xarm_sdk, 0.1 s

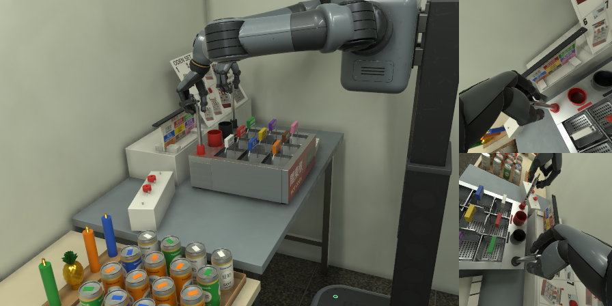R 592 -208 290, -12 -20 -97, 47 85 -23, 20, tips 17 28 123, 25 65 125, 6 65 125, -13 41 66. L 597 62 292, -23 0 -97, -97 -1 23, 20, tips 17 -29 124, 25 -65 124, 6 -64 125, -13 -40 67. Base. Camera -81 1285 741, 39 -83 -40, -91 -40 -5
right.set_servo_cartesian([591.5, -207.7, 290.2, -166.5, -0.3, 150.8])
right.set_gripper_position(178)
right.move_thumb(16.8, 28.1, 123.4)
right.move_index(25.1, 64.8, 125.0)
right.move_middle(5.6, 64.6, 124.7)
right.move_ring(-13.1, 40.6, 66.2)
left.set_servo_cartesian([596.7, 62.2, 291.9, 166.6, 0.1, -89.7])
left.set_gripper_position(174)
left.move_thumb(16.8, -28.6, 123.8)
left.move_index(25.1, -65.0, 124.5)
left.move_middle(5.6, -64.4, 124.7)
left.move_ring(-13.1, -40.0, 66.6)
base.move(0.0, 0.0, 0.0)

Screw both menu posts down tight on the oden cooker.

right.set_servo_cartesian([591.8, -207.6, 290.9, -166.9, -0.6, 175.3])
right.set_gripper_position(100)
right.move_thumb(16.8, 31.3, 123.4)
right.move_index(24.1, 58.8, 125.0)
right.move_middle(5.6, 59.6, 124.7)
right.move_ring(-13.3, 39.8, 65.6)
left.set_servo_cartesian([597.8, 61.9, 291.7, 166.6, 0.1, -62.2])
left.set_gripper_position(95)
left.move_thumb(16.8, -32.9, 123.8)
left.move_index(25.2, -61.9, 124.4)
left.move_middle(5.6, -59.4, 124.7)
left.move_ring(-13.2, -39.9, 66.6)
